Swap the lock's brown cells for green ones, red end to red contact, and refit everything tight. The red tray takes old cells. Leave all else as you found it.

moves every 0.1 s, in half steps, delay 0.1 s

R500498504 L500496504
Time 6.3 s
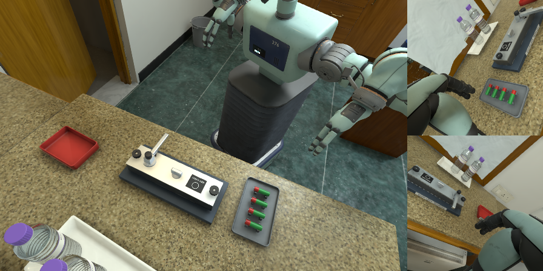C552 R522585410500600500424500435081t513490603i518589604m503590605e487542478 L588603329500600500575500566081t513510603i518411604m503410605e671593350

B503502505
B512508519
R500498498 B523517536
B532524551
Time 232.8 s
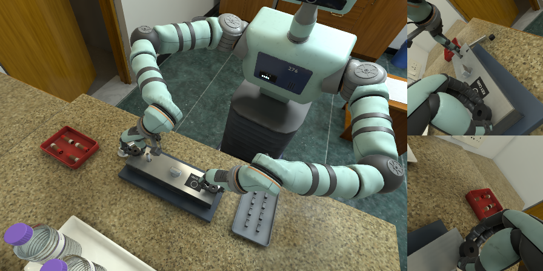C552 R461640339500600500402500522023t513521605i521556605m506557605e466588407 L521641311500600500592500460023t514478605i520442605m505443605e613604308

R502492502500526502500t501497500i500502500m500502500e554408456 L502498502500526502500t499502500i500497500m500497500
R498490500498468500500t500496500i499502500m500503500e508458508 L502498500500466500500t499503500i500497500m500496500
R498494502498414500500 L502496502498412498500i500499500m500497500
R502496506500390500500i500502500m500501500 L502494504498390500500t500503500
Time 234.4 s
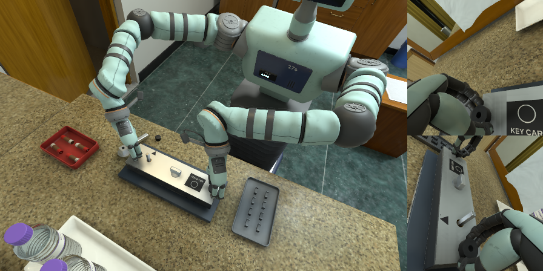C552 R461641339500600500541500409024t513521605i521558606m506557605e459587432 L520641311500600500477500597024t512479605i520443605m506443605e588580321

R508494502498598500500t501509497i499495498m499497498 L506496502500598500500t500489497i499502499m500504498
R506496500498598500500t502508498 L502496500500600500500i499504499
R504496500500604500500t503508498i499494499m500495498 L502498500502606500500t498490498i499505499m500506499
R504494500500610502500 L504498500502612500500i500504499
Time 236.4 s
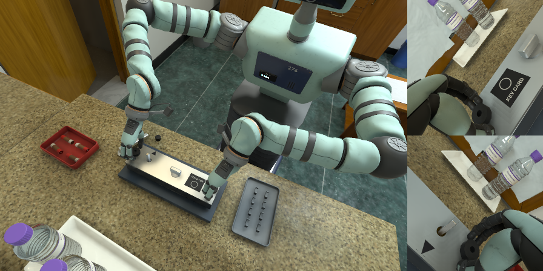C552 R462641340499600502464501407031t512518604i520561605m505561605e460577432 L521641311500600500552500585032t513483605i519439605m506438606e605588310

R500496498498400500500t500504500i500495500m500496500 L502496500500398498500t500494500i500505500m500506500
R502498500498396498500 L502496500500396498500i500505500
R504494500498424498500i500496500m500496500 L502494502498424500500t500498499i500502500m500503499
R504494500498468500500t500501500i500499499m500499500 L504494502498468500500t501495499
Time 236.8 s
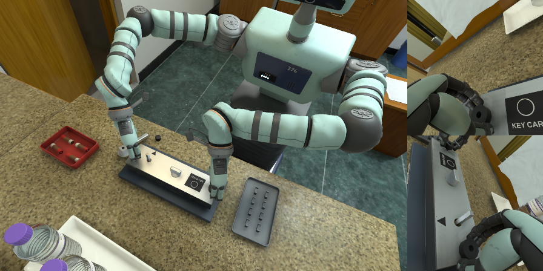C552 R461641339500600501541501409025t513520604i520558606m505558605e458587432 L520641311499600500477500597025t512480605i520442605m506442606e588580321

Rt500502500i500497499 L506494502t501491497i500501499m500502498
R506496502500500500500t501506499i499495499m500498499 Lt501491498
R504496502500502500500t501508498m500497498 Lt501491498i499502499
R502496500502534500500m500496499 L502496500502534498500t501490498i499503500m500503500
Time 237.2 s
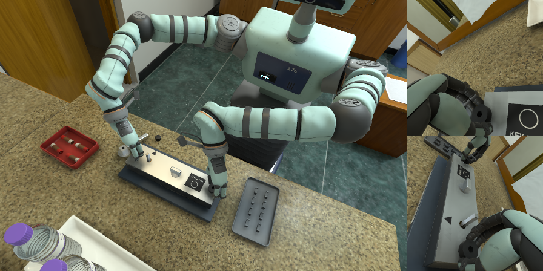C552 R461641339500600500553500415023t513521604i520557605m505557605e458589430 L521641311499600499464500593023t513478604i520443605m506443604e584578324

R502498502502578502500t501506499 L502496500502578498500
R504496502500600502500i500495499 L504496500500600500500m500503499
R504496500498602500500t501507499i499494499 L504496500500604502500t500489498i500505499m500505499
R504496500498602500500t501508498m500495499 L502498500500604500500
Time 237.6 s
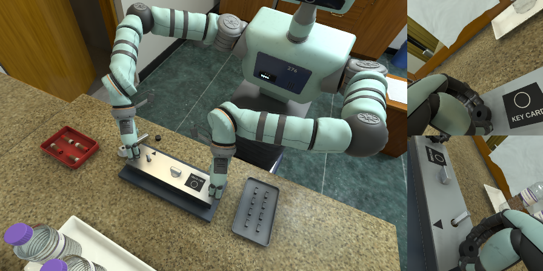C552 R461641340500600501507501400022t512522604i520557605m505557605e459583434 L521641311500600500511500599022t514478604i520443605m506443605e595583315

R504496500500606500500t502509498 L502496500500608500500t499489497
R502498500500612500500 L502496500502612500500
R502498500500616502500 L504498500502614500500
R502496500500616502500m500496498 L502496500502616502500
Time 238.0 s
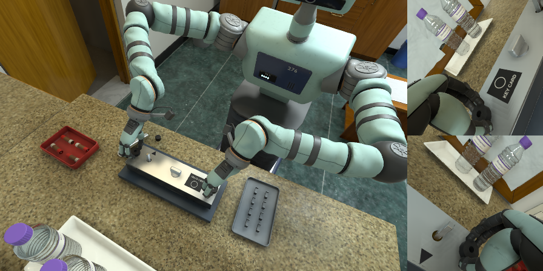C552 R461641339502600500432501427021t512522604i520556605m505556605e460578428 L521641311501600500580499559021t513477605i520443605m506444605e612593307

R502496500502616502500e544474394 L502496500502618502500
R502498502504616502500t501506499i500497499m500498499 L502496500500616502500t499494499i499503500m500503499
R502496502502612502500t500501500i500499500m500500501 L500496500500612502500t500499500i500501500m500501500
R502496502502576502500t500499500i500501500m500501501e551478428 L500496502502576502500t500501500i500499500m500499500
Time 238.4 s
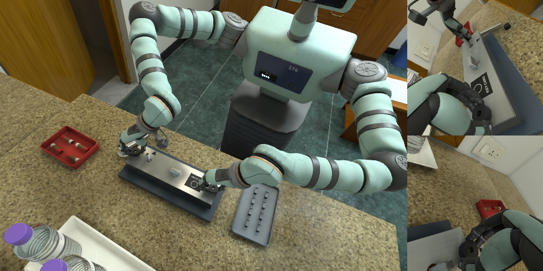C552 R461641339501600499400501506021t512522604i520556605m505556605e469573408 L521641311501600499597499475022t513477604i520443605m506443605e615601307

R502496502502490502500t500499500i500502500m500502500 L500498502502490502500t500501500i500499500m500498500
R502496502500418502500t501498500i500503500m500502500 L502496502498418500500t499502500i500498500m500497500
R502494504500390500500t500498500i500503500m500503500 L504494506498390500500t500502500i500498500m500497500
R502494504500384500500t500497500i500504500m500503500 L502496506500386500500t500503500i500496500m500497500
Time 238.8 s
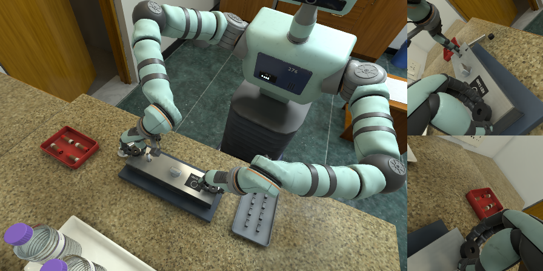C552 R461641339500600500400500508026t512520604i520558605m505559605e470570407 L521641310501600500596499474026t514479605i520441606m506441605e615601307

R500496502500382500500 L500498504502384500500t500503500i500497500
R500498500500384500500t501498500 L500498500500384502500i500499500
R500498502498386500500e481518569 L500496500500386502500
R500498502498390498500 L500494502500390502500t499501500
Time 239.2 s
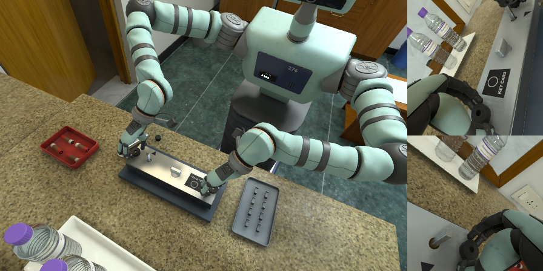C552 R462641339500600502439501421032t512517604i520562605m505561605e460577430 L521641311500600501575499566032t513482605i520437606m506438605e609589309

R500496502498396498500 L502496502498396500500
R498496500498400500500t500502500i500498500m500498500e490550506 L502498500498400498500t499497500i500503500m500502500
R498496500500400500500t500505500i500494500m500495500 L502496500500398498500t500494500i500506500m500505500
R502498500500402498500m500495500 L502496502500400498500i500506500m500505500
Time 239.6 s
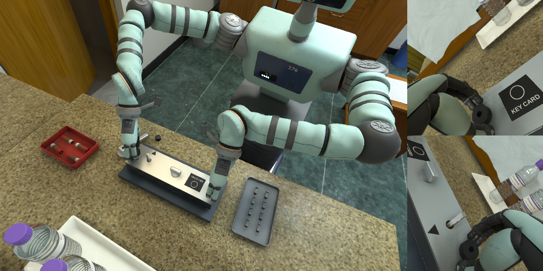C552 R461641340499600501504501400032t513517604i520562605m505561605e459582434 L521641311499600500515500599031t513482605i520438606m506439605e596582315

R504494498496466498500t500504500m500496500 L504494502500466500500t500498499i499502499m500501499
R504496500498552500500i499499499m500499499 L504496502500552500500t502494498i499502499m500501499
R506494502500592502500t501506499i499497499m500498499 L506496502500592500500t502490498i499503499m500502499
R506494502500598502500t501509497i499495498m500497498 L506496500500598500500t501489498i500504499m500503499
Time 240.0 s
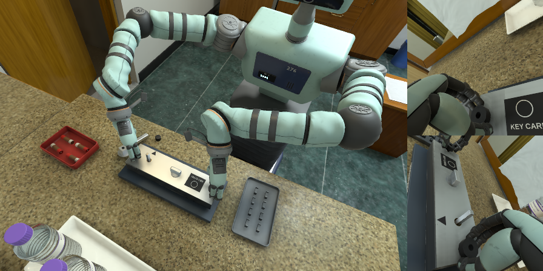C552 R461641339500600501524501403024t512521604i521558606m505557605e458585433 L520641311500600500494500600024t513479604i520443605m506442605e591580318

R504496500500600500500t501508498i499495499 L502498500500602498500t499490498i500505499m500504499
R504496500498606500500t502509498i499493499m500494498 L502498500500606498500i499506499m500505499
R504496500498612500500 L504498500502610500500
R502496498500616500500 L504498500502616500500i499505499
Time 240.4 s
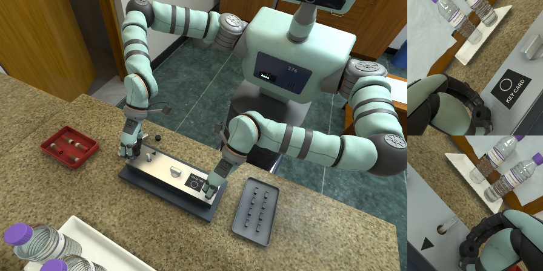C552 R461641340501600500440501420022t512523604i520557605m505557605e460578428 L521641311501600500573499568022t514477604i520444605m506443605e612592307

R502496500502616502500 L502498500502618502500t499490497
R502496500502616502500e542476397 L502498498502616502500
R502496500502616502500t502506498i500497499m500498499 L502496498500616502500t499494499i500503499m500503499
R502496502502612502500t500501500i500499500m500499500 L500496500502612502500t500499500i500501500m500501500
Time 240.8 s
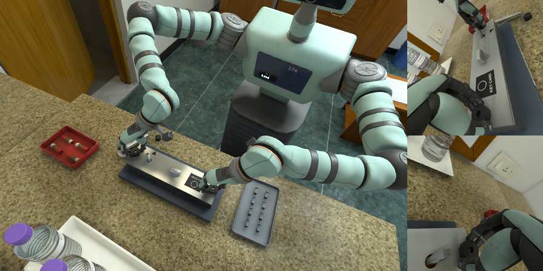C552 R461641339501600499401501484022t512522604i520556605m505556605e466575413 L521641311501600499600499497021t513477604i520444605m506443605e617598307

R504496500502576502500t500499500i500501500m500501500e551478430 L500496500502576502500t500501500i500499500m500499500
R504496500502490500500i500502500m500502500 L500496502502490502500t500502500m500498500
R504496502502418500500t501499500i500503500m500502500 L502496504500418500500t499502500i499498500m500497500
R502496506500390500500t501498500i500503500m500502500 L504496504500392500500t499503500i499498500m500497500
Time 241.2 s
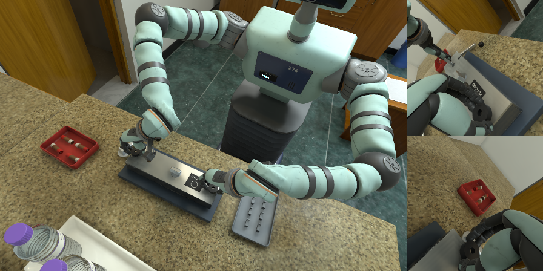C552 R461641339500600500404500528025t511520604i520557605m505558605e473570403 L521641310500600500590500455025t514479605i520441606m506441605e613602308

R502496504500386500500t500497500i500504500m500503500e455524588 L502496504502386500500i499497500e508460496
R500498502500384500500 L500498502502384500500t500502500
R500498500500384500500t501498500 L498498500500384502500t500502500i500499500
R500496502500388500500 L500496500498386502500
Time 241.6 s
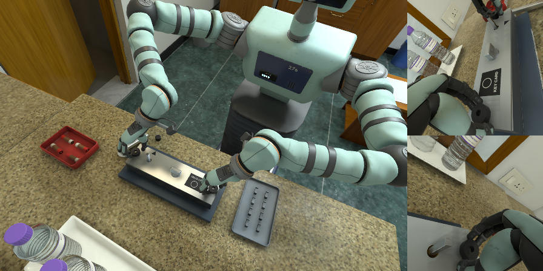C552 R462641339500600501417500445031t511518604i520561605m505561605e463575422 L521641311501600501592499538030t513481605i519438606m506439605e616592307

R500496502500390498500 L500496500498390500500i501500500
R500496500498396498500m500501500 L502496500500396500500t499501500
R498496498498402498500t500502500i500498500m500499500e492544508 L502496500500400500500t499498500i500503500m500502500
R498496500500400498500t500505500i500495500m500495500 L502496500500398498500t499495500i500506500m500505500
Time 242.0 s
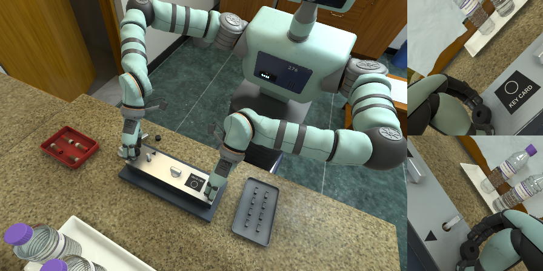C552 R462641340499600501486501401032t512517604i520562605m505561605e459579434 L521641311499600501533500594032t513483605i520438606m506439605e601584312

R502498500500398498500i500495500 L502496502500396498500t500495500m500505500
R504496500496428498500t500504500i500496500m500495500 L502494504498428498500t500498500i500502500m500501500
R506496500496472500500i499499500m501500500 L502494502498472498500t501495499i500502499m500501499
Rt501505499i499497499m500499499 L504494502500494500500t502491498i499503499m500502499
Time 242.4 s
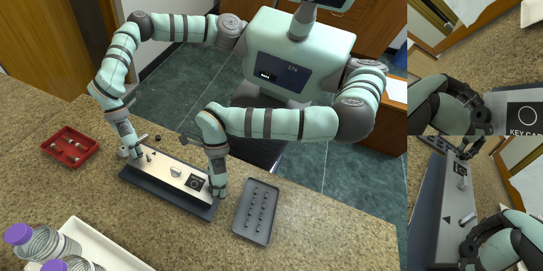C552 R461641339500600500551500414024t513521604i520558606m505557605e459589430 L520641311500600500466500594025t512480605i520443606m506443605e585577324

Rt501509497i499496498m500498498
R504496502500500500500 Lt501492498i500504499m500503499
Rt501510498i500495499m500495499
R504494500
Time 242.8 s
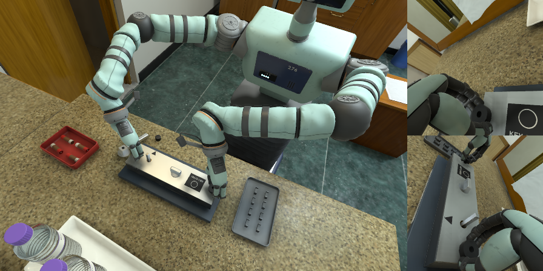C552 R461641339500600500553500415022t513522604i520557605m505557604e459589430 L520641311500600500464500593023t512478604i520443605m506443605e584577324

R504494500 L506494500
Ri499495499
hold
Lt501491498i499505499m499503499
Lt501490498m499504499
R502496502502518500500 L504496500500518500500t501489498
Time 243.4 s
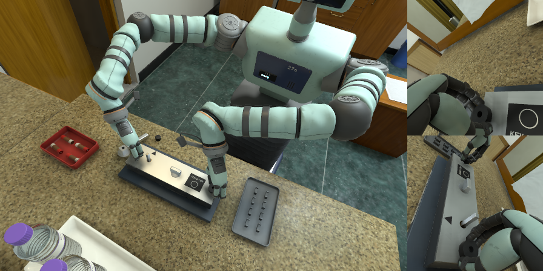C552 R461641339500600500553499415022t513522604i520556605m505556605e459589430 L521641311500600500464500593023t512479604i521444605m506443605e584577324

R502496502502560502500 L504496500500560500500
R504496500500592502500 L504496502500592500500
R504496500498600500500 L504496500500600500500t500489497
R504496500498598500500 L504496500502600500500
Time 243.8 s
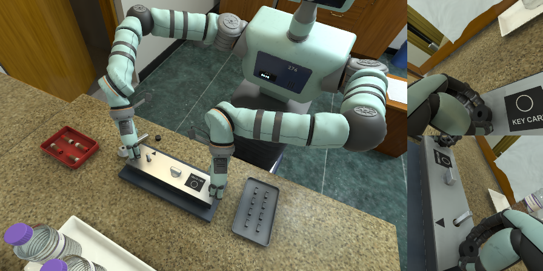C552 R461641339499600501515501401021t512522604i520557605m505556605e459584434 L521641311500600500503500600022t514478605i520443605m505444605e593580317

R504496500500602500500 L504498500502604500500t498490497i499507498
R504496500500608500500 L504498500500608502500
R502496500500612500500 L504496502500612502500
R502496500500616502500e525482409 L504496500502616500500
